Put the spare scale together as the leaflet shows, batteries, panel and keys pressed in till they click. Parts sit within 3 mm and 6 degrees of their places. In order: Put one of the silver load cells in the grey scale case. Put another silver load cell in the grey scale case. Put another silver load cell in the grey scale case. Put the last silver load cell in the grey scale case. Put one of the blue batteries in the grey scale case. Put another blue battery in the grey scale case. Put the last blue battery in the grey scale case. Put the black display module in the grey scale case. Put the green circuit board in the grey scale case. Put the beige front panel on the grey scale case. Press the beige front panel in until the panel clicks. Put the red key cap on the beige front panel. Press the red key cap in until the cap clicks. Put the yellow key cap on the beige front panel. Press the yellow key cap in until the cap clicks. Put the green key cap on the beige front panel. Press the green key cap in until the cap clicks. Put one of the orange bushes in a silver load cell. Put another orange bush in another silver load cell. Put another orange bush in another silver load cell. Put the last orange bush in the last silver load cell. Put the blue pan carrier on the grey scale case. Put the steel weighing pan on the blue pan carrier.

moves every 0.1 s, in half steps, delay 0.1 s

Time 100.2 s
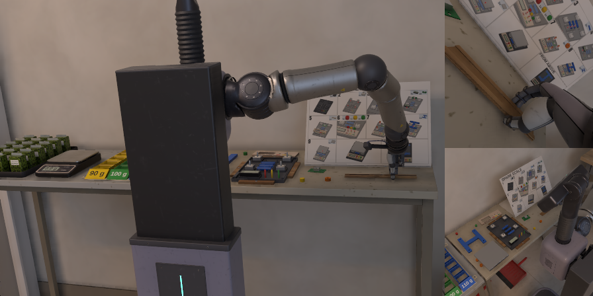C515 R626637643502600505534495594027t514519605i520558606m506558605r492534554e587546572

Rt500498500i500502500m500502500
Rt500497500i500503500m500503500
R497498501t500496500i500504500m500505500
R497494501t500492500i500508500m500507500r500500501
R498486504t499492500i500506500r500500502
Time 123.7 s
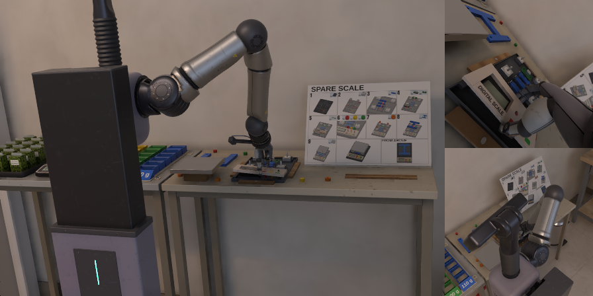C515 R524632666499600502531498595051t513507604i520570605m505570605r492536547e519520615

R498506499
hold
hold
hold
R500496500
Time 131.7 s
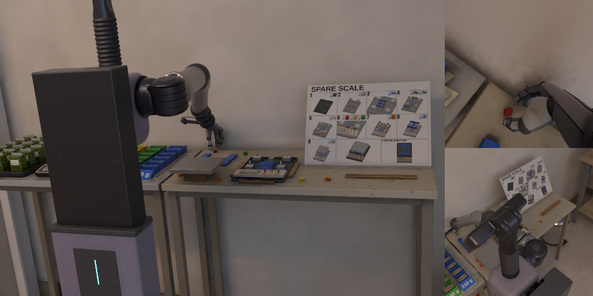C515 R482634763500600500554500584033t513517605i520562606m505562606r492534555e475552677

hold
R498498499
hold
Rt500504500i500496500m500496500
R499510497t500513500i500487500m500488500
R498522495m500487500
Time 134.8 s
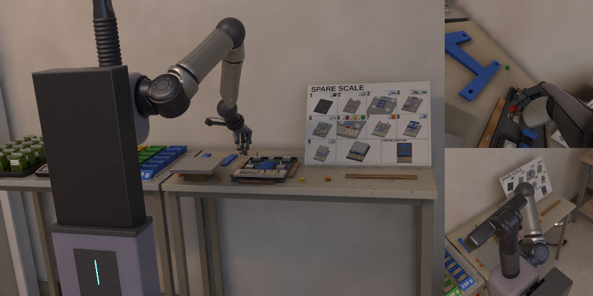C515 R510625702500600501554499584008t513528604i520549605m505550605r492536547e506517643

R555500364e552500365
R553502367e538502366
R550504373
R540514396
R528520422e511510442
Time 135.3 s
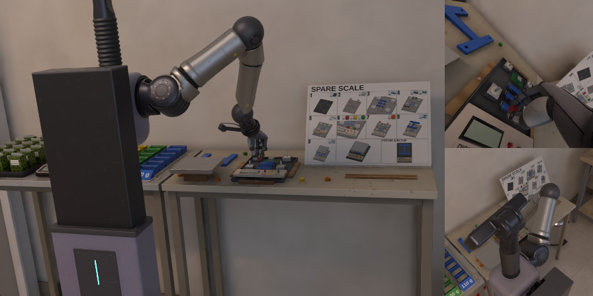C515 R522625676500600501554499584008t513528604i520549605m505550605r492536547e517517617

R516520454
R508514477
hold
hold
hold
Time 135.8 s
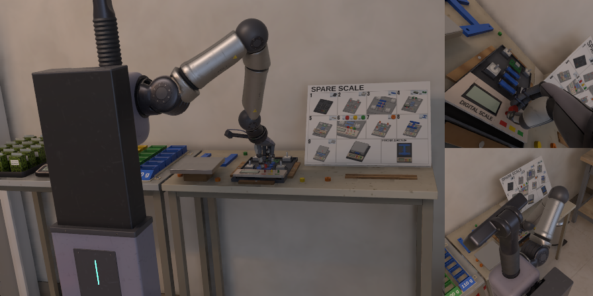C515 R525628665500600500554500584008t513528604i520549605m505550605r492536547e518519609

hold
R498502499
R498506499e501502510
R498512499e504506514
R500514500e503508515
hold
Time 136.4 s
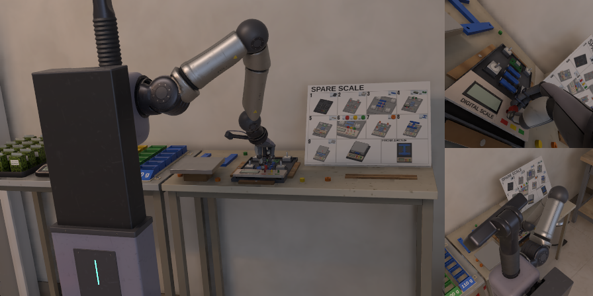C515 R526629665500600500554500584008t513528604i520549605m505550605r492536547e519519610

R499506502
Ri499496499m500494497
hold
hold
Rt501508497i499497499m500496498
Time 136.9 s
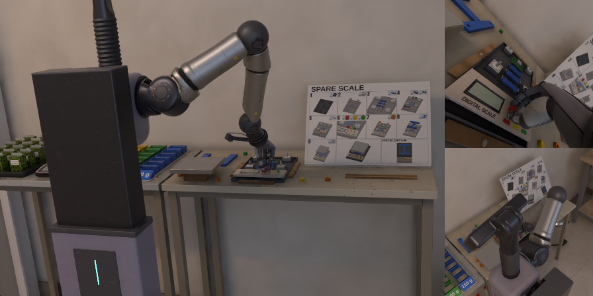C515 R526631665500600500554500584008t513528604i520549605m505550605r492536547e519520612

R499502502t500503499i500499499m500499499
Rt500499500i500501500m500501500
Rt500498500i500502500m500502500
R500490500t500497500i500504500m500504500
R499480502t500497500i500505500m500505500
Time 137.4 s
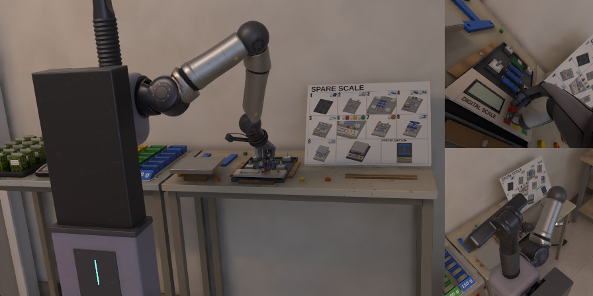C515 R526631665500600500554500584012t513526604i520550605m505551605r492536547e519521612

R502474508t500494500i500507500m500506500r500499504
R505474516
R512482525t500497500i500504500r500499504
R514494528m500502500r500499505
R513506523
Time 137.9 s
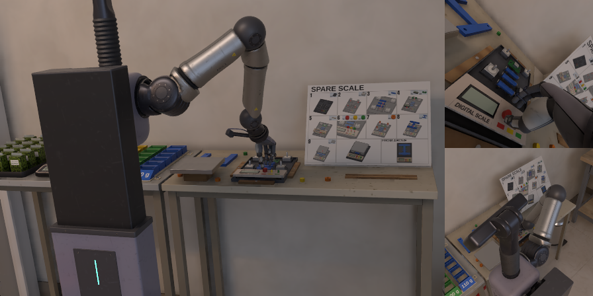C515 R527627667500600500554500584025t513520604i520558605m505558605r492535550e517517613

R507516513r500499504
R502524505
R499528502
R498528499
hold
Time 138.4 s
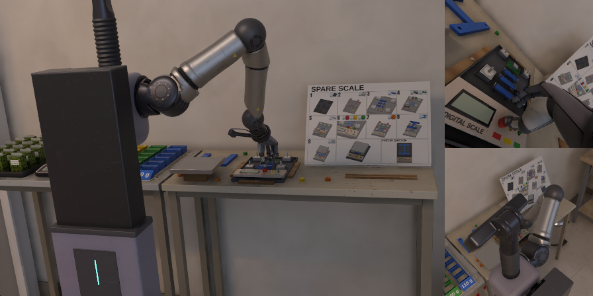C515 R528628670500600500554500584026t512520604i520558605m505559605r492534555e518519615

hold
hold
hold
R503506499t502495501i500504500m500503500
R506488497t502495502
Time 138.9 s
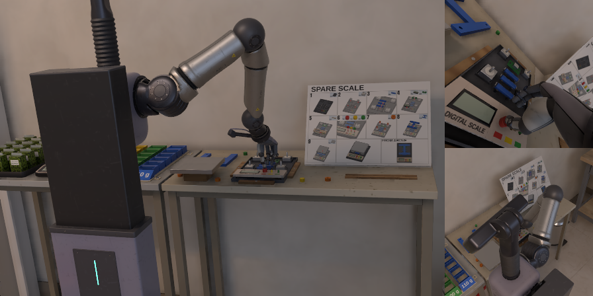C515 R528629670500600500554500584026t512520603i520558605m505559605r492534555e518519616

R525480484503494499500t502494502
R543476466503488499500t501494501
R551478459501484498500t500498500
R551486457501484498500t499501499
R549494463501486498500e505508453
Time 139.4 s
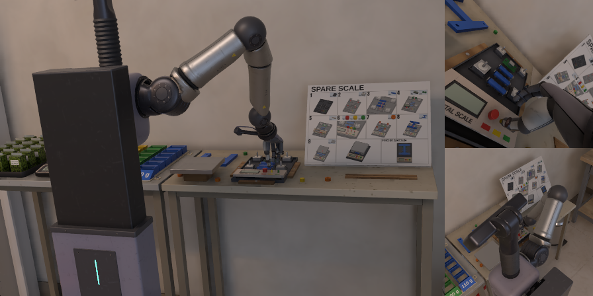C515 R534626666500600500550500587035t514514605i520562605m506562605r492534555e517517609

R546498466500488500500e503506470
R546500466500488500500e499500488
R546504466498488499500e502504492
R548510462498486499500e506512492
R548518462498486499500e512520491
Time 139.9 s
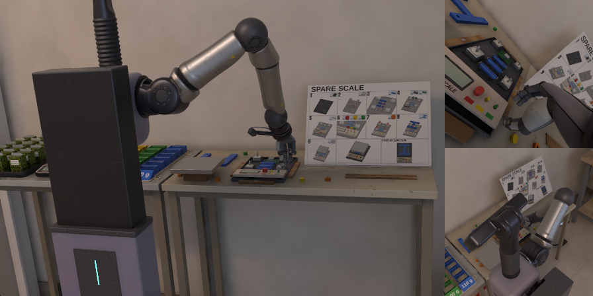C515 R543625659500600501542499591033t513516604i520562605m506562605r492534555e518518603

R549522460498486499500e512520507
R542530464497486501500e515522524
R534540471497486501500e517528536
R522540480e516528534
hold
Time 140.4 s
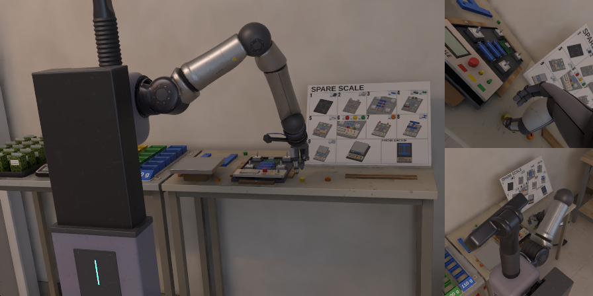C515 R553630652500600500534500594033t513516604i520562605m506562605r492534555e520522604

R505514496
hold
hold
hold
R497512501502498501500t500504500i500497500m500496500e506512506
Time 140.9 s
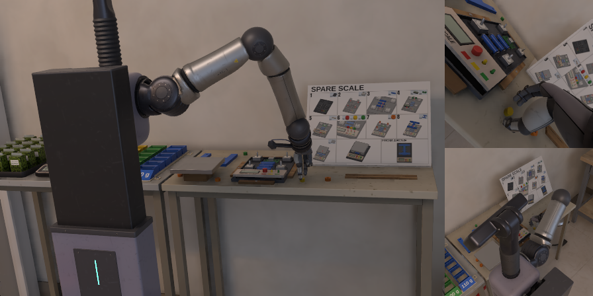C515 R554634651500600500531500595033t513516604i520562605m506562605r492534555e521525607

R496524498t500512500i500489500m500489500e509520512
R496526498i500489500m500489500e510520519
R498518499t500506500i500494500m500495500e506512519
Rt500504499m500498499e503506515
Rt500508498i499497499m500496499r500500498
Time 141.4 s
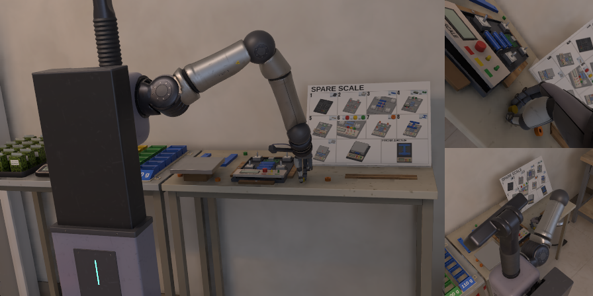C515 R554637651500600501530500595014t513526604i520553605m506552605r492534555e523527609

Rt501511497i499495498m499495498
Rr500500497
Rm499495498
R499498502i500497500r500500498
R494480503r500500498e490480515
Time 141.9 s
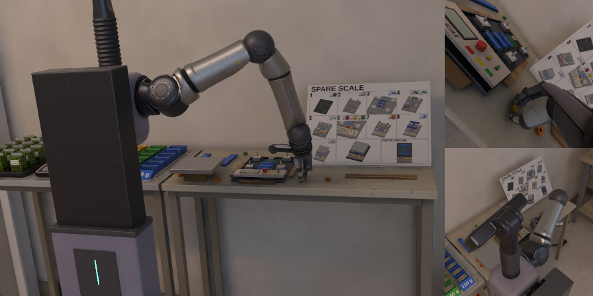C515 R554637650500600500531500595009t513529604i519550604m505551604r492534552e523527611

R486458509r500500498e477456535
R457440525i499496499m500495499r500500498e462434550
R426436540e449426566
R400454555498502499500t500508497r500500498e449438566
R389474558e452454567
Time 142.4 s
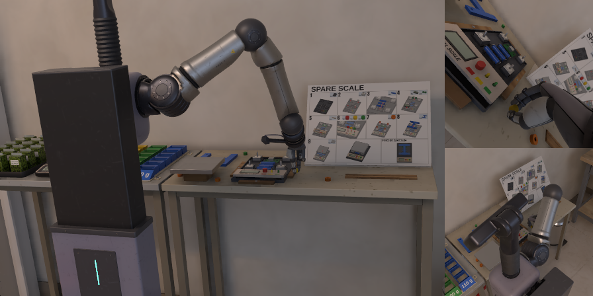C515 R548629654500600501530499595008t513529604i519550605m504550605r492534550e518519617

R399494552
R422504540t499508498i500496499m500494498r500501499
R450506525
R473504513
hold
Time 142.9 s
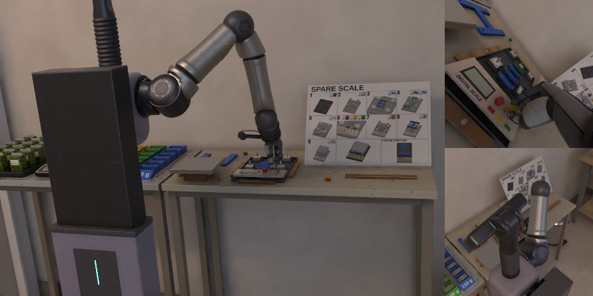C515 R532628663500600500531500595008t512529604i520550605m504550605r492535548e511513629

Rt500509497m501494497r500501499
hold
hold
R500504500
R500508500
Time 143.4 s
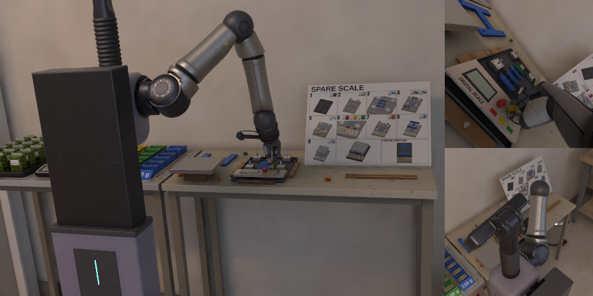C515 R531628663500600500531500595008t512529604i520550605m506550605r492536547e510513630

R500514500
R499514502t500506498i499498499m499496498
R499510502
R498506499
hold
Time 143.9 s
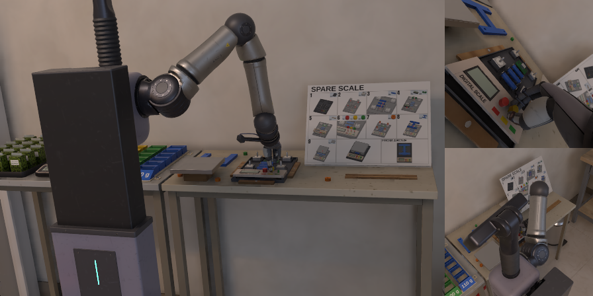C515 R531631663500600500531500595009t512528604i520549605m505550605r492536547e511515631

hold
hold
hold
R499500502t500504499i500499500m500498499
R499502502t500499500i500499500m500499500
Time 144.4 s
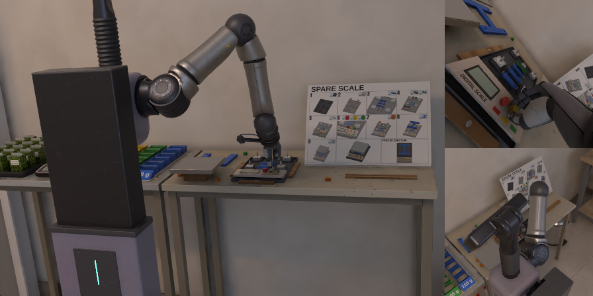C515 R531631663500600500531500595009t512528604i520550605m505550605r492536547e512515631

Rt500498500i500502500m500501500
Rt500497500i500503500m500503500
R499490502t500497500i500505500m500505500
R499478502t500495500i500506500m500507500r500499502
R500472509i500505500r500499504
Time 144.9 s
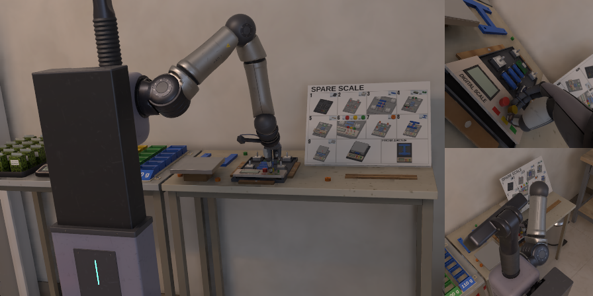C515 R531631664500600500531500595016t512524604i520553605m505554605r492536547e512515631

R502472517i500504500m500504500r500499504
R505482528r500499505
R508492532r500499505
R505506525
R501516514
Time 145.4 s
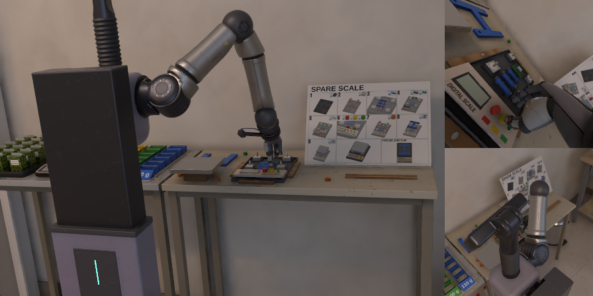C515 R532627668500600500531500595025t512521604i520558605m505559605r492534554e510513630

R500524504
R499528502
R498528499
Rt501500501i500501501
hold
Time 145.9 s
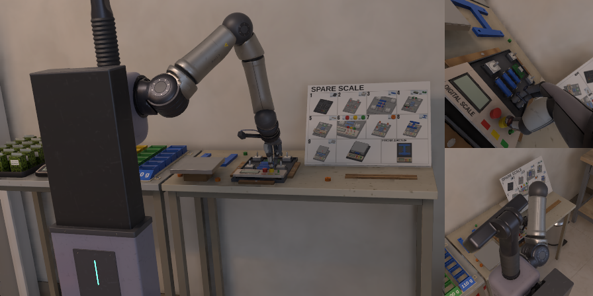C515 R532629669500600500531500595025t511521603i520558605m505559605r492534555e511515632

hold
Rt502499502
Rt503499502
R503524499t503495502i500503500m500504500
R503508499
R501490503t504494501m500503500
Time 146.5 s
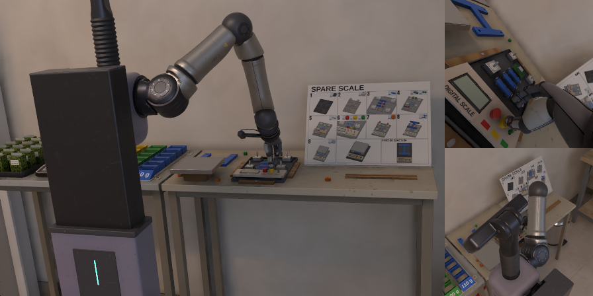C515 R532629669500600499531501595028t511520604i520560606m505560605r492534555e511515632

R493482526t504494501
R484476555t503494501
R471478591t500498500
R463486619t498501499
R460494638t498502499
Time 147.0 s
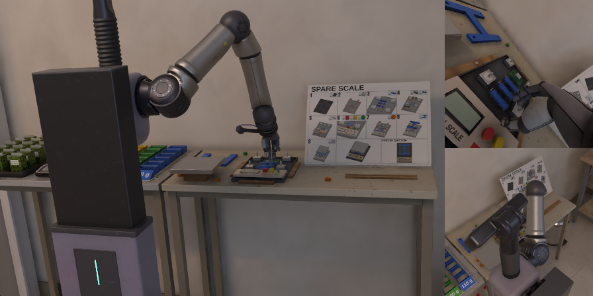C515 R530626678500600500531500595035t515514605i520562606m505562605r492534555e508513635

R458498645
R455498646t499501500
R455498646
R455498646
R455500646
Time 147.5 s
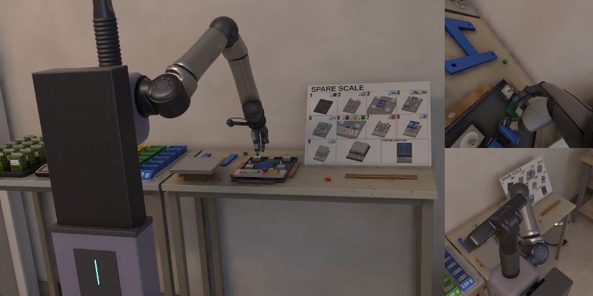C515 R523625706500600499531501595033t513516605i520562606m505562605r492534555e500516650

R455500646
R455502646
R457512638
R462528625
R470542593
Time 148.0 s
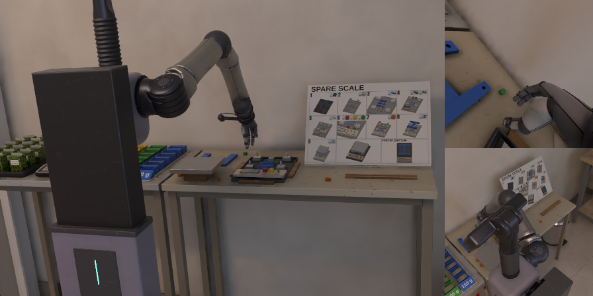C515 R515627734500600499531501595033t513516605i520562606m505562605r492534555e494527662

R481548560
R488536530
R493520512
hold
hold
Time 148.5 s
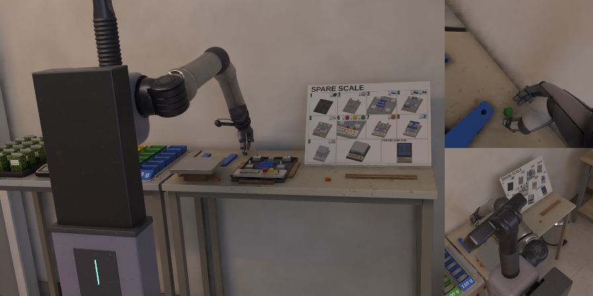C515 R512634744500600500531501595033t513516605i520562606m505562605r492534555e491539669

hold
hold
hold
hold
R499496497
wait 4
R496512498501498498500t500509500i500490500m500492500
R496524495t500512500i500487500m500488500
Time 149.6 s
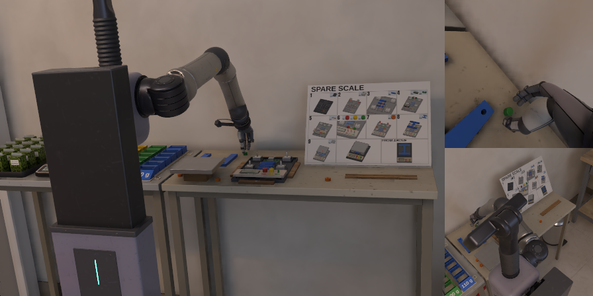C515 R512634744500600500531500595033t513516605i520562606m505562605r492534555e491540669

R496526495t500512500i500492499m500488500
R496518498t500505500i500494499m500495500
hold
Rt500504498i500495499m500499499
Rt501509497i499494499m500496498r500500498
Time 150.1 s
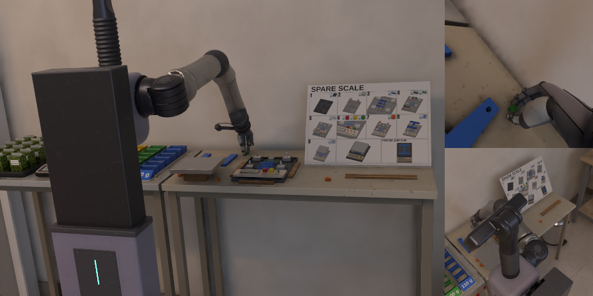C515 R512637744500600500530499595011t513527605i520551605m505552605r492534555e491542670

Rt501511496i499494498m500495497
Rm500496498r500500497
R499498497i499494498m500495498
R501478494m500496499r500500498
R503454486r500500498
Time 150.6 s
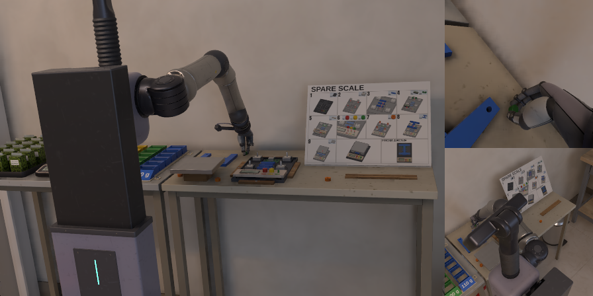C515 R512637744500600500530500595008t513529604i520549605m505550604r492534552e491542670

R511432458
R518426424r500500498
R530440389
R537462368r500501498
R541482356499500502500
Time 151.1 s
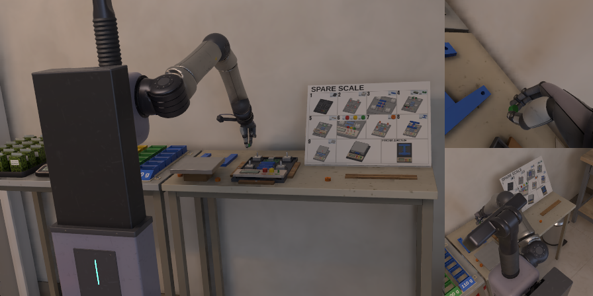C515 R516626732501600500530499595008t513529604i521549605m506550605r492534549e493529664

R540492354
R539498351e536454433
R539498351t502509497r500501499e537460431
R539498351e540466426
R539498351e545472415
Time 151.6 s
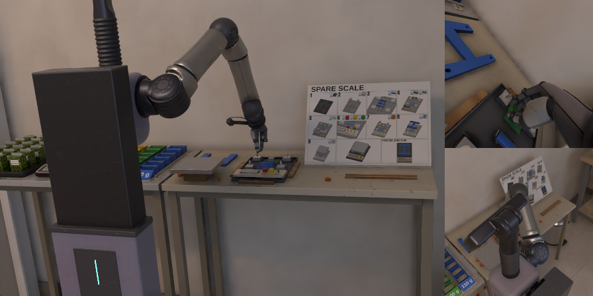C515 R524625704500600501530499595008t513529604i521549605m506550605r492535548e499517651

R541500352e548478406
R541500352e550484398
R539502355e546490393
R534504364e541494399
R526514389e533506422
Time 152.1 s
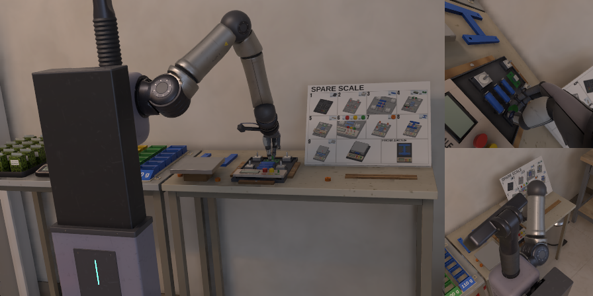C515 R533625675500600501530499595008t513528604i521549605m506550605r492536547e509513633

R519520419e527512451
R509518453e518514475
R505512478e510508490
Re505504496
R499500497
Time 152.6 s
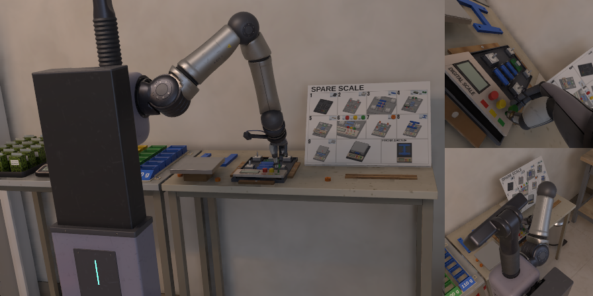C515 R536628662500600500530500595008t513528604i521549605m506550605r492536547e513514623

hold
hold
R500504500
R500508500
R502514501
R500516500t501509498i498493498r499501499
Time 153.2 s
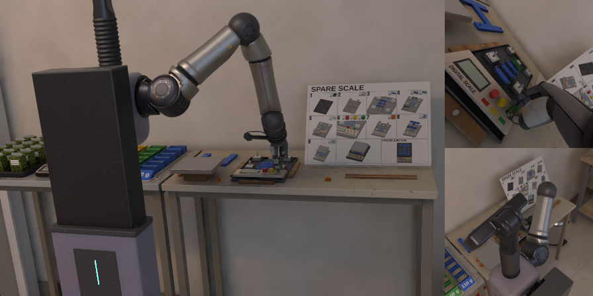C515 R536629661500600500530500595008t513528604i521549605m506550605r492536547e514515623

hold
R497506501
hold
Rt500506498i499496498m500498499
hold
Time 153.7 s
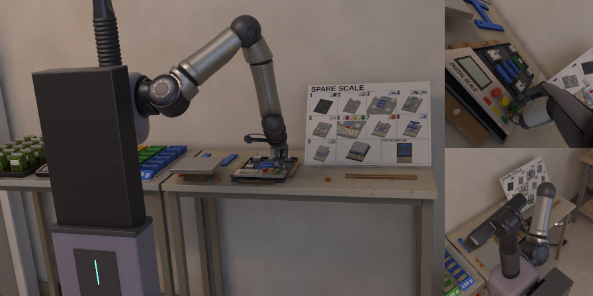C515 R537631661500600500530500595008t513528604i520548605m506550605r491536546e515517624

Rr500500501
hold
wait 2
R499500502
hold
hold
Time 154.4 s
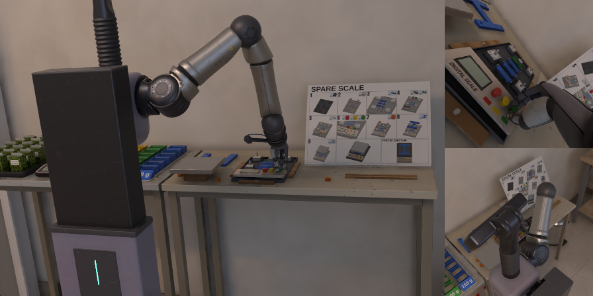C515 R537631661500600500530500595009t513527604i520548605m506550604r491537547e515517624

hold
R499500502t500504499i500498499m500499500
R499502502t500501500i500501500m500500501
Rt500499500i500502500m500502500
Rt500497500i500503500m500503500
R499488502t500496500i500504500m500504499
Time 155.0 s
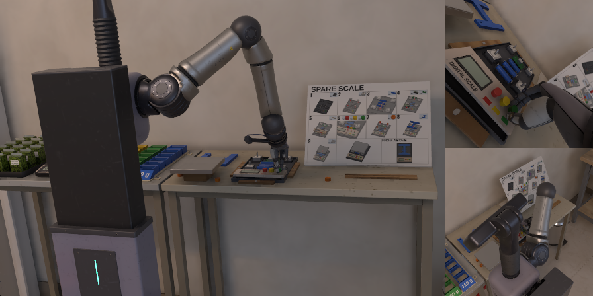C515 R537631662500600500530500595011t513526605i520549605m506550605r491537547e515517624

R499478502t500494500i500507500m500506500r500499502
R500472509i500507500m500506500r500498505
R502474517t500497500r501498506
R505482525r501499505
R506492531r500499503
